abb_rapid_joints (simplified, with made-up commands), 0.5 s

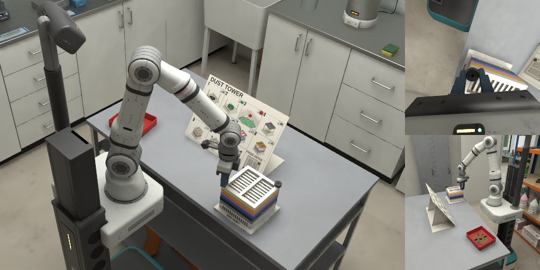R joints 51 7 130 0 44 -166, 292 -285 1009, 0 0 -100, 90 44 0, 26. Torso joints 513. Base. Camera -716 -1026 2283, 58 50 -65, 68 -73 6
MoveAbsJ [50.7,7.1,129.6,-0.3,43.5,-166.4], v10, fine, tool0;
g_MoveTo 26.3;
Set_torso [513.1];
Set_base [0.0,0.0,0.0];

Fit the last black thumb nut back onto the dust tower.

MoveAbsJ [50.7,7.8,130.0,-0.3,42.2,-166.4], v20, fine, tool0;
g_MoveTo 18.3;
